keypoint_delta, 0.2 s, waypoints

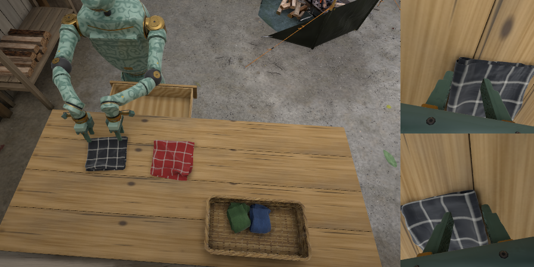R -567 1067 559, 1 97 -25, -5 25 97, 45. L -408 1066 567, 0 97 -24, 4 -24 -97, 44. Base. Camera 1900, 1 88 48, 100 -1 0

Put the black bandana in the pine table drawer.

R502500500497500502498499502 L500499499500502502500501503 B500500500
